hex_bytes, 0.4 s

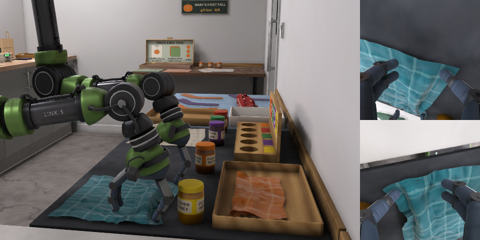R -91 372 810, -22 97 11, -95 -24 21, 70, tips 0 -43 146, 12 44 147, -12 44 147. L -49 372 1022, -26 94 -22, 96 24 -12, 69, tips 0 42 145, 12 -44 147, -12 -44 147. Base. Camera 399, 0 21 98, 100 0 0

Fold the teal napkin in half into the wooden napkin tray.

80280B7E77FF7F97F06348007EB7FF8008008008008008007F57F97E88008008005B080082C7FF800800800800800800800800800
